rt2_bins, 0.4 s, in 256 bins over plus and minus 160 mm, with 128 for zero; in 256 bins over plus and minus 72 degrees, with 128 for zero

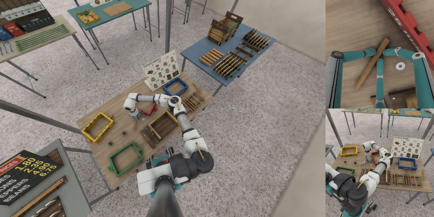R 548 130 11, 0 0 -100, -34 -94 0, 17, tips 0 -17 199, 12 8 199, -12 7 199. Base. Camera 97 -20 1053, 42 -11 -90, -26 -97 0

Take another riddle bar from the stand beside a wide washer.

0 128 128 128 128 128 128 205 128 126 128 131 129 128 124 129 128 128 128 128
